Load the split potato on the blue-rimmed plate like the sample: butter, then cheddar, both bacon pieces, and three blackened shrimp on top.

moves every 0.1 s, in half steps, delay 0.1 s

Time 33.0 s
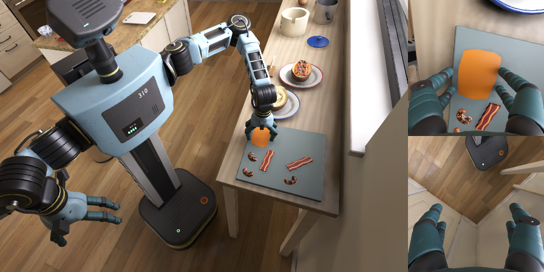C551 R412628293500600500594500535112t519434631i519566631m481566631r481434631e343605283 L533689398500600500599500484075t519546631i519454631m481454631r481545631e516611468

Lt500494500i500506500m500506500r500494500
Lt500488500i500512500m500512500r500488500
Lt500488500m500512500r500488500
Lt500488500i500499500m500512500r500488500
Lt500488500i500496500m500512500r500488500
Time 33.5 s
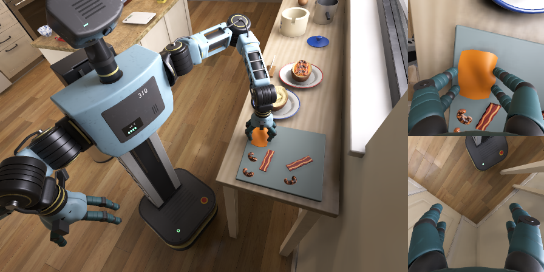C551 R412628293500600500594500535112t519434631i519566631m481566631r481434631e343605283 L533689398500600500599500484056t519535631i519463631m481464631r481535631e516611468

Lt500488500m500512500r500488500
Lt500495500m500511500r500495500
Lt500496500m500505500r500495500
Lt500499500r500499500
L499500503500500500500t500496499i500506500m500505499r500494499
hold
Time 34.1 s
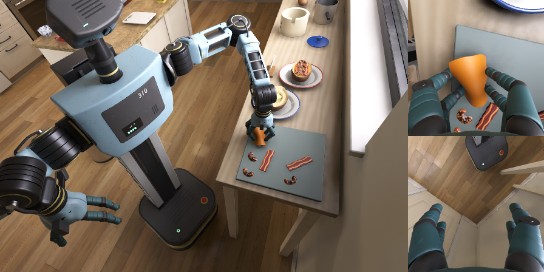C551 R412628293500600500594500535112t519434631i519566631m481566631r481434631e343605283 L533689398500600500599500484049t519523631i519458631m481475631r481524631e516611468

Lt500497499i500506500r500495499
Lt500497500i500505500m500504499r500496499
hold
Lt500497500m500503500r500497500
L500496500i500503500m500503500r500497500
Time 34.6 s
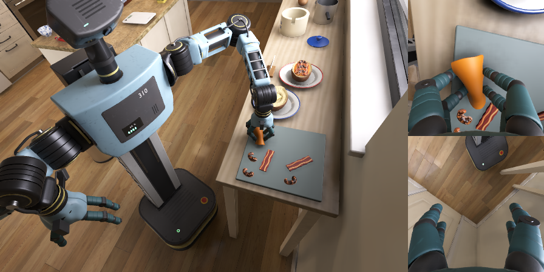C551 R412628293500600500594500535112t519434631i519566631m481566631r481434631e343605283 L533689398500600500599500484037t519518630i519465631m481481630r481518630e516611469

L500490500t500498500i500504500m500503500r500497500
L500482500t500498500r500497500
L499472503t500497499i500503499m500503499
L498460501i500503499r500497499
L498448501t500498500m500503500
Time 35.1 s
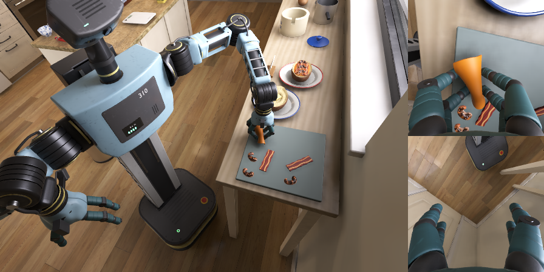C551 R412628293500600500594500535112t519434631i519566631m481566631r481434631e343605283 L533685398500600500599500484029t519514630i519469631m481484630r481514630e515610469

L498442501
L498442501t500499500
L496452502t500499500i500501500r500499500
L498466501
L499482503i500499501m500499501r500500501
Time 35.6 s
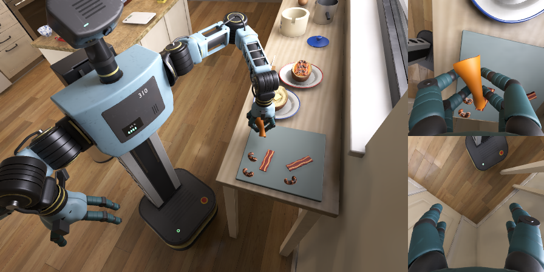C551 R412628293500600500594500535112t519434631i519566631m481566631r481434631e343605283 L533674398500600500599500484026t519513630i519470630m481486630r481513629e514609471

Lt500500501
Lr500501501
L498498501
hold
Lt500499500r500499500
L500494504
L504486509
L508472518500502500500i500501500
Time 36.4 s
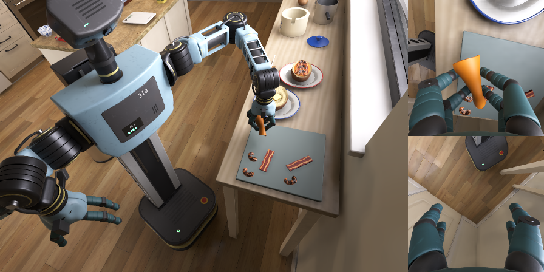C551 R412628293500600500594500535112t519434631i519566631m481566631r481434631e343605283 L533672398500600500599500484027t519512631i519469631m481485631r481513631e514609471

L515460531m500501500
L523460545500504500500
L529472559500506500500
L538484575500508500500
L546494589502510499500e453524539
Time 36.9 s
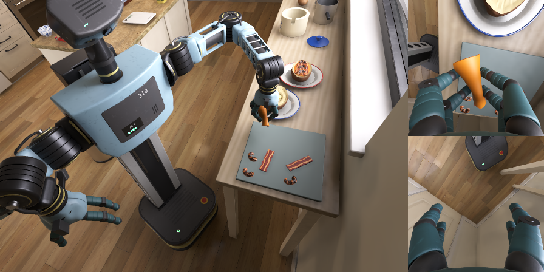C551 R412628293500600500594500535112t519434631i519566631m481566631r481434631e343605283 L537666405500600500598500481026t519512631i519470631m481486631r481513631e509610476

L551498602502512499500e450528541
L557500611502514499500e454528535
L558500612500512500500
L554500608502512499500
L548500595502510499500
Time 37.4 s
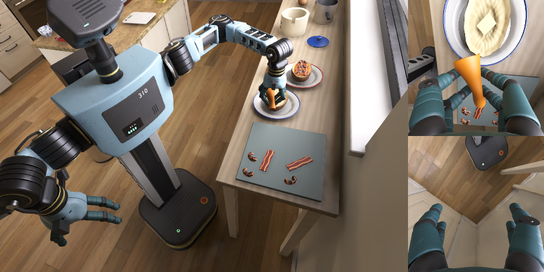C551 R412628293500600500594500535112t519434631i519566631m481566631r481434631e344605283 L550665429499600499596500472026t519512631i519470631m481486631r481513631e498615485

L540500581502510499500
L531508565
L525518550501506497500
L517526536e494506502
L509526522e494506502
